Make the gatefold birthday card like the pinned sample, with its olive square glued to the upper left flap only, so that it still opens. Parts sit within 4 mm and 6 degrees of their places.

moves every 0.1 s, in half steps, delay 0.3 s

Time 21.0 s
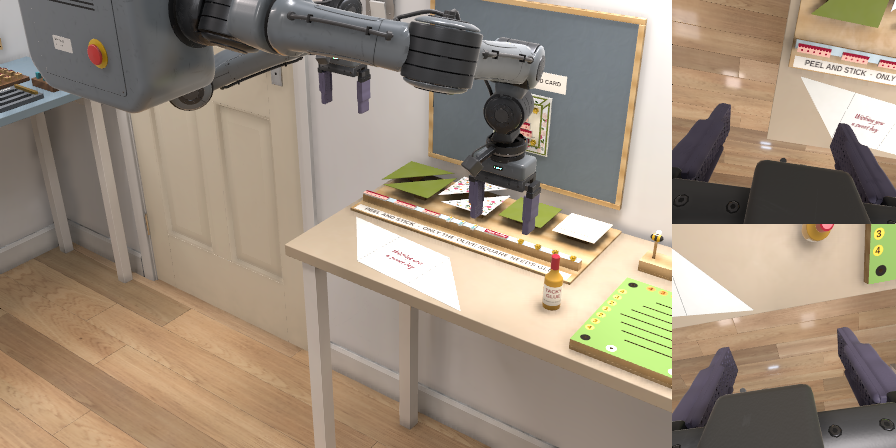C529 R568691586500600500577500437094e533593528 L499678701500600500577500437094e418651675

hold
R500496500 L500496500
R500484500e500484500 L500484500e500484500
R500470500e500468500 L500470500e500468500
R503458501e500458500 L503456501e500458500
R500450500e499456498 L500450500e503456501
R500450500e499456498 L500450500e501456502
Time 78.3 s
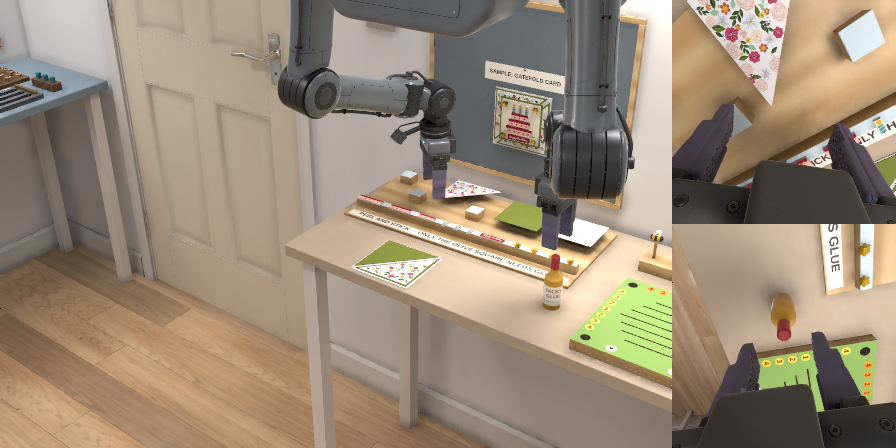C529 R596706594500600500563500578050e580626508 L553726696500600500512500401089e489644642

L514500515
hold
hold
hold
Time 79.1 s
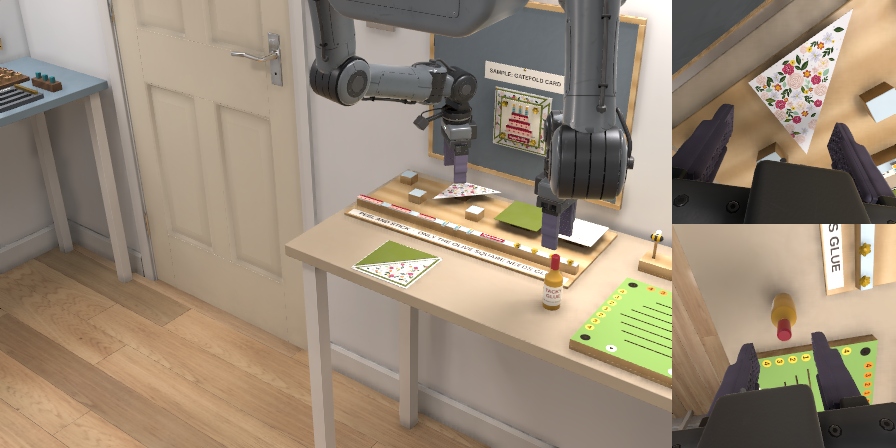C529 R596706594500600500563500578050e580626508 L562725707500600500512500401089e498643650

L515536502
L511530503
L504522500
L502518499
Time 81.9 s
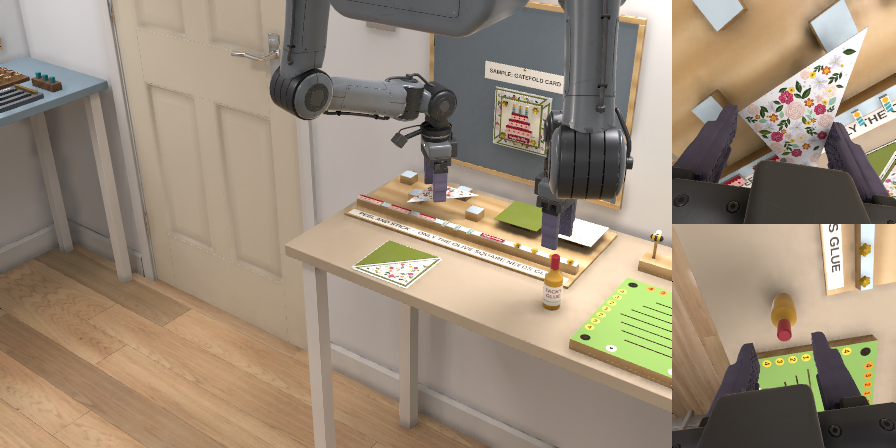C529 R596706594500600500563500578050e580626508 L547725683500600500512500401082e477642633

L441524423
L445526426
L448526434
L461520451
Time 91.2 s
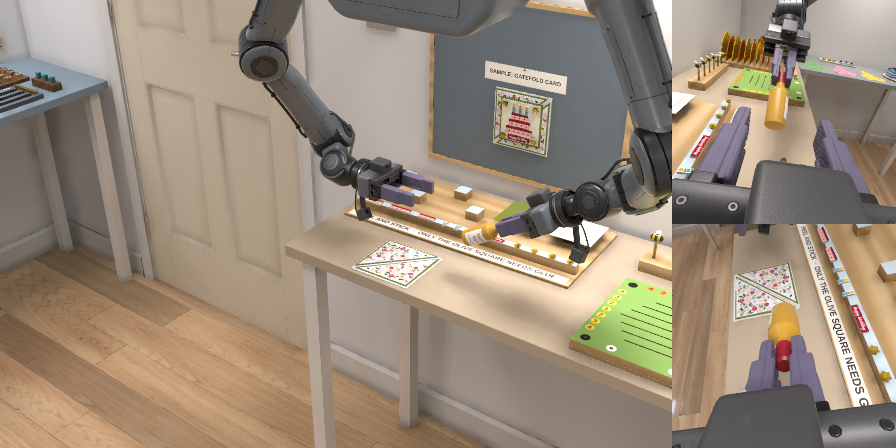C529 R572707611433550555564500577015e610627514 L538702639577500436436500423060e460633664

R473486521526500531500
R480488517520500525500
R487492510516500518500
R494496506
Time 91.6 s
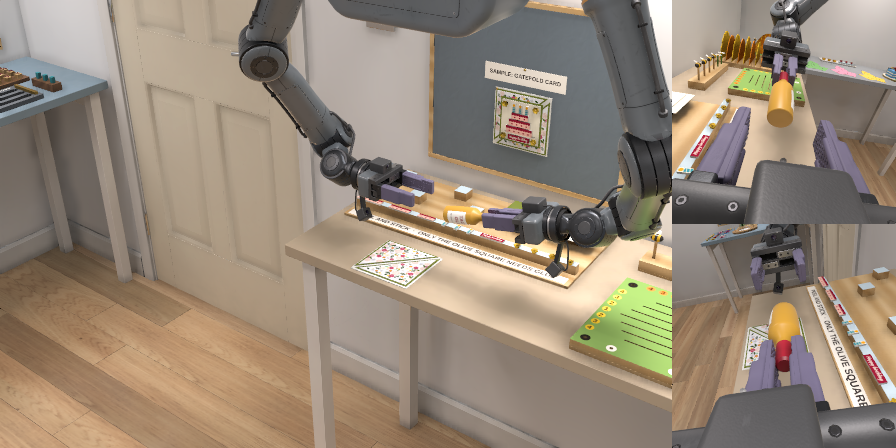C529 R565704616423514562563500578015e609635529 L538702639577500436436500423060e460633664

hold
hold
hold
hold
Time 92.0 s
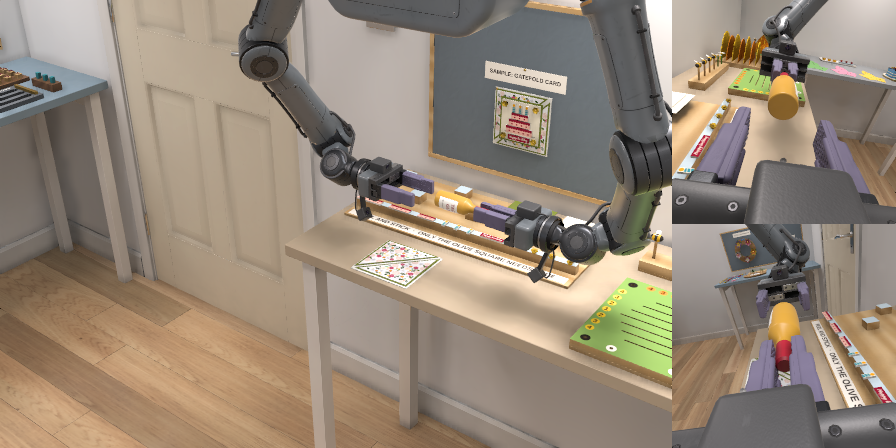C529 R562702619423500563563500577015e610637535 L538702639577500436436500423060e460633663

hold
R501498497
hold
R499500498
hold
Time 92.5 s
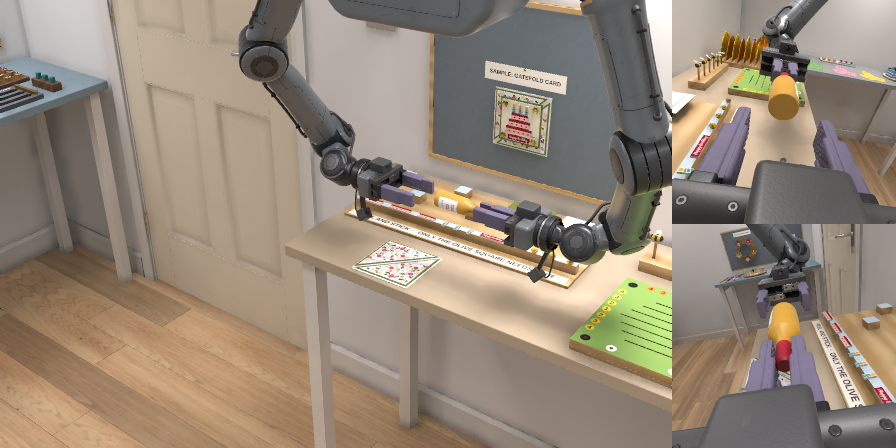C529 R562702618423500563563500577015e610637535 L538702639577500436436500423060e460633663

hold
L509500492
L520500483e496500493
L533500470e499504487
L542498465
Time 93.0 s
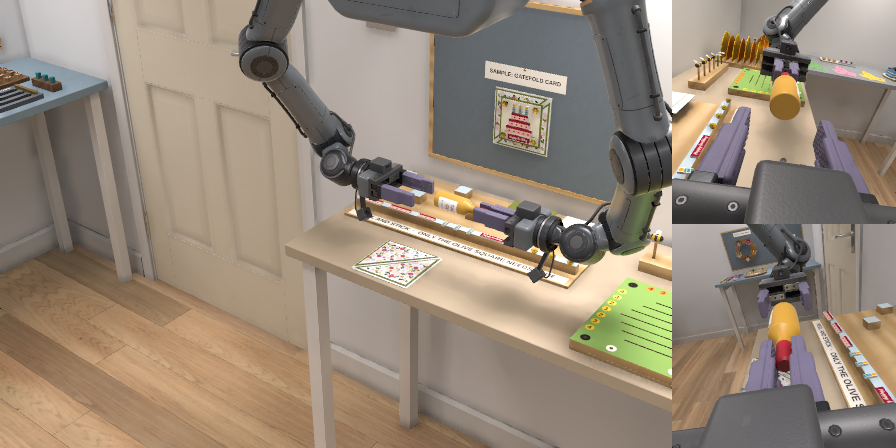C529 R562702618423500563563500577015e610637535 L538702639577500436436500423060e460633663

L547498462500498500500
L541500463
L535500469
L532502476
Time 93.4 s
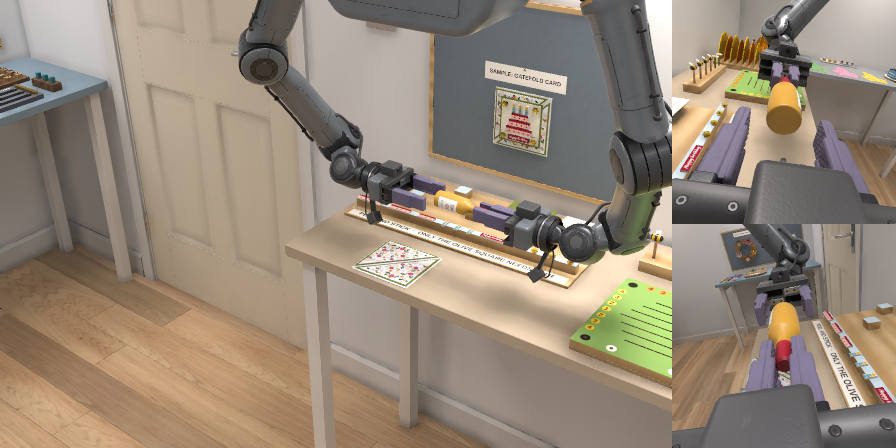C529 R562702618423500563563500577015e610637535 L544702633577500436436500423060e460634660

L527500479
L520500483500500500460
L511500491500500500460
L502500496500500500460
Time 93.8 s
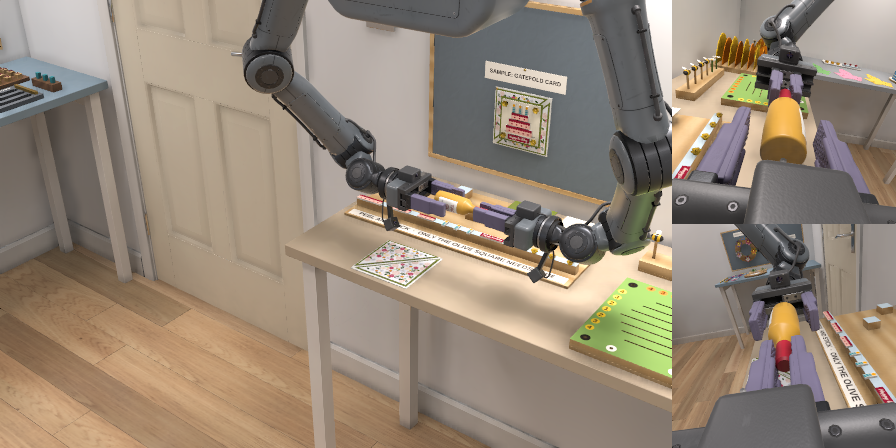C529 R562702618423500563563500577015e610637535 L554702625578500437437500422060e463637654

hold
L498500501500500500460
L499500503500500500460
L498500501500500500490
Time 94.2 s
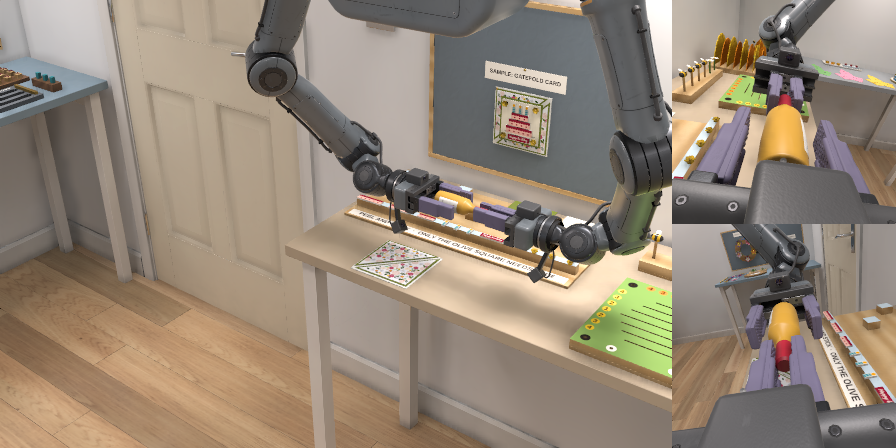C529 R562702618423500563563500577015e610637535 L556702623578500437437500422049e464637654

L500500500500500500490
L498500501500500500490
L491500508
L482500516
L474502523
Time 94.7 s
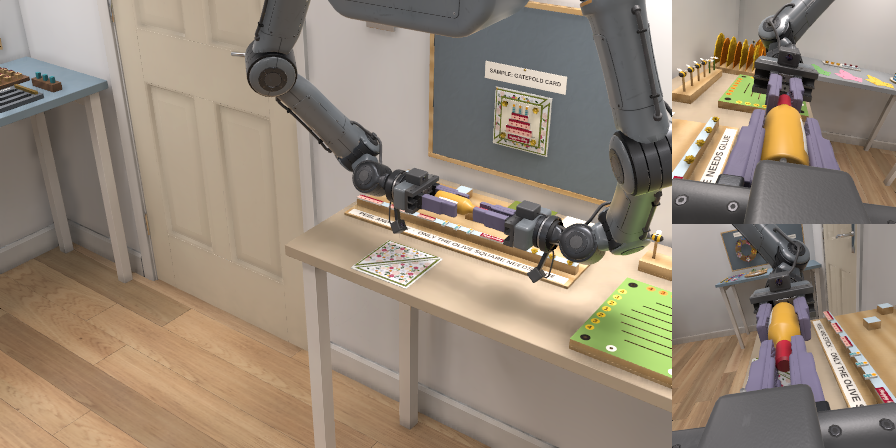C529 R562702618422500563563500578015e610637535 L556702624577500437437500423035e464637654

L469500526
L467498527
L462500530501500502500
L462506526508500509500
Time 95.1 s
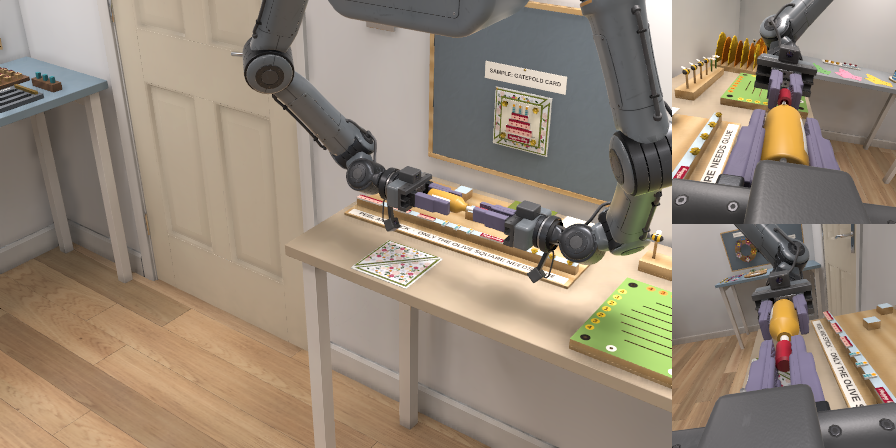C529 R562702618423500563563500577015e610637535 L551702628578500437437500422035e462636656

L465514516516500518500
L470518509522500529500
L474520507527500533500
L474522507528500534500
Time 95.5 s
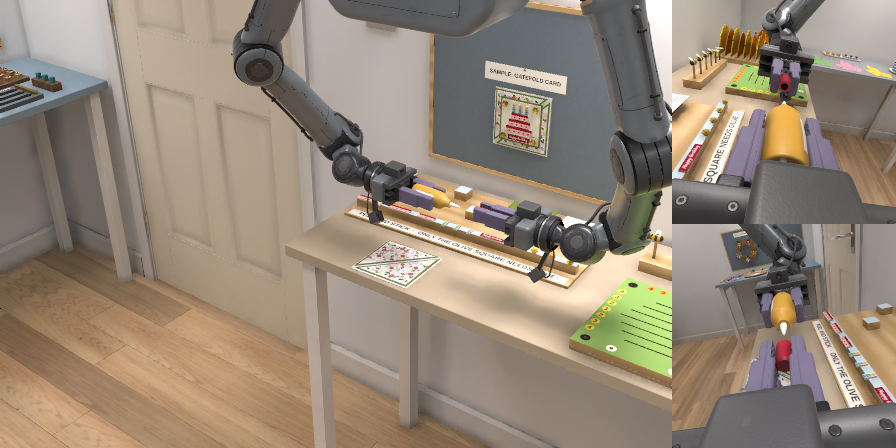C529 R562702618422500563563500578015e610637535 L543704633577510437437500423035e454632658

L475522506528500534500
L475520506528500534500
L474518507529498532500e464474480
L472518508529498532500e470478481
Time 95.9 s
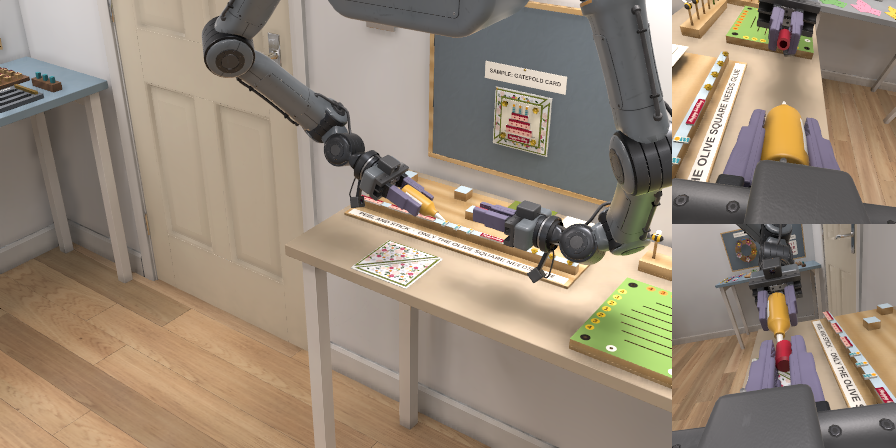C529 R562702618422500563563500578015e610637535 L537709634570542442436500423035e442625653

L471520506528500534500e477482486
L470518509528500534500
L469518507528500534500
L469518507528500534500
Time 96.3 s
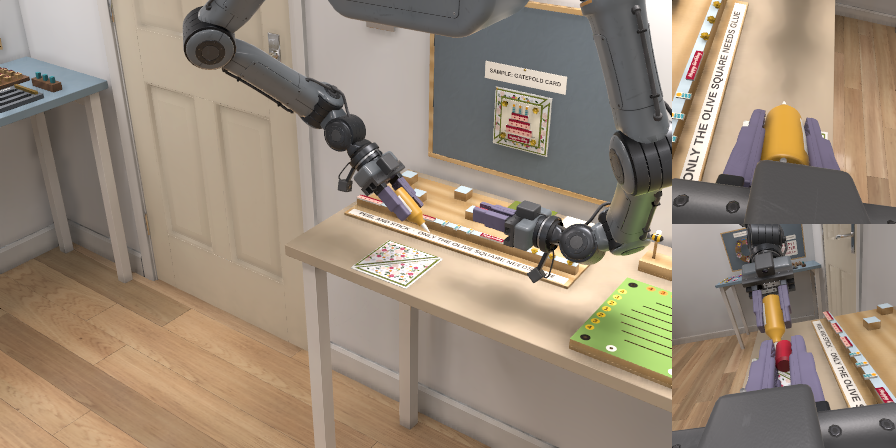C529 R562702618423500563563500577015e610637535 L531713636556569455437500422035e435620649

L469516507528500534500
L470516509528500534500
L469516510528500534500
L469514510528500534500
